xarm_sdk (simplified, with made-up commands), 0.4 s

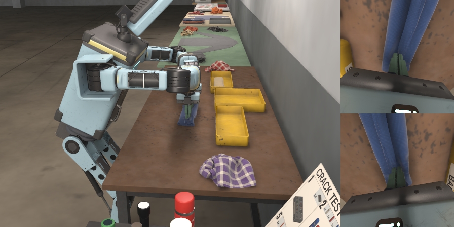R 410 21 28, -1 0 -100, 100 -1 -1, 2. L 414 179 28, 0 0 -100, -100 1 0, 2. Base. Camera 537 -1640 701, -12 92 -37, 99 12 -1
right.set_servo_cartesian([410.0, 21.2, 28.5, -179.6, -0.3, 89.6])
right.set_gripper_position(14)
left.set_servo_cartesian([413.7, 178.9, 28.5, -179.7, 0.0, -90.6])
left.set_gripper_position(16)
base.move(0.0, 0.0, 0.0)

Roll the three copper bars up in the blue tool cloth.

right.set_servo_cartesian([420.6, 21.3, 27.4, -179.8, -0.2, 89.6])
right.set_gripper_position(0)
left.set_servo_cartesian([424.5, 179.3, 27.4, -179.6, 0.0, -90.6])
left.set_gripper_position(0)
base.move(0.0, 0.1, 0.0)
